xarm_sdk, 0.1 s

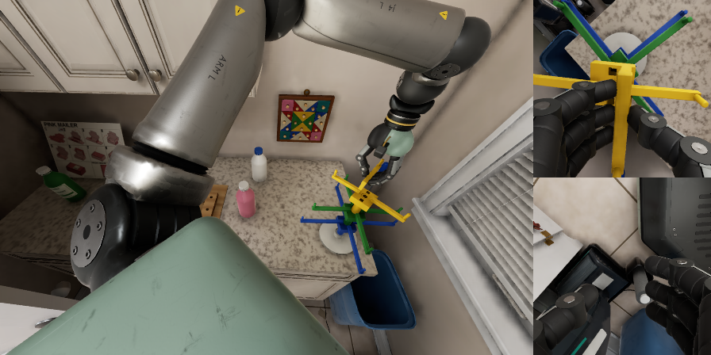R 60 -326 558, -1 0 -100, 0 100 0, 40, tips 0 -30 145, 23 28 146, 0 28 146, -23 28 146. L 555 86 1299, -9 -6 -99, 3 100 -6, 6, tips 0 12 145, 23 -12 146, 0 -12 146, -23 -11 147. Base. Head 45 48. Camera 109 55 1664, 47 47 -74, 70 -71 0
right.set_servo_cartesian([60.4, -326.3, 558.2, -179.8, -0.7, -179.9])
right.set_gripper_position(268)
right.move_thumb(0.0, -29.9, 144.8)
right.move_index(23.0, 27.6, 146.4)
right.move_middle(0.0, 27.6, 146.4)
right.move_ring(-23.0, 27.6, 146.4)
left.set_servo_cartesian([555.1, 86.0, 1298.6, -176.6, -5.0, 177.9])
left.set_gripper_position(40)
left.move_thumb(0.0, 12.0, 144.7)
left.move_index(23.0, -12.0, 146.0)
left.move_middle(0.0, -11.7, 146.1)
left.move_ring(-23.0, -11.2, 146.8)
base.move(0.0, 0.0, 0.0)
head.move(44.7, 48.0)

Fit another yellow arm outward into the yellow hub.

right.set_servo_cartesian([61.0, -326.8, 557.9, -179.9, -0.8, -179.9])
right.set_gripper_position(270)
right.move_thumb(0.0, -29.8, 144.9)
right.move_index(23.0, 27.9, 146.5)
right.move_middle(0.0, 27.9, 146.5)
right.move_ring(-23.0, 27.9, 146.5)
left.set_servo_cartesian([595.3, 72.0, 1286.1, -176.7, -4.4, 177.5])
left.set_gripper_position(0)
left.move_thumb(0.0, -11.8, 132.1)
left.move_index(23.0, 2.1, 139.9)
left.move_middle(0.0, 3.1, 139.3)
left.move_ring(-23.0, 4.6, 139.9)
base.move(0.0, 0.1, 0.0)
head.move(44.6, 48.0)
